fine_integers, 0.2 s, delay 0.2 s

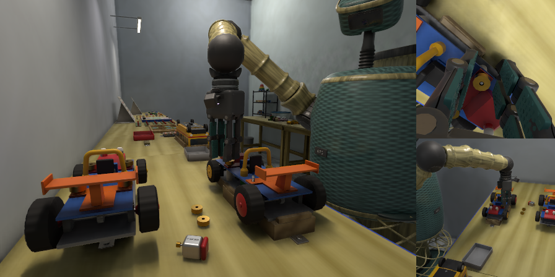R 606 159 116, 0 1 -100, 52 -85 0, 32. Camera 758 681 246, -21 -96 -18, -98 21 0
60566,15893,11580,-30197,-8531,-90,3235

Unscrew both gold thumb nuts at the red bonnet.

54607,15269,14959,-31369,-1573,-43,3276
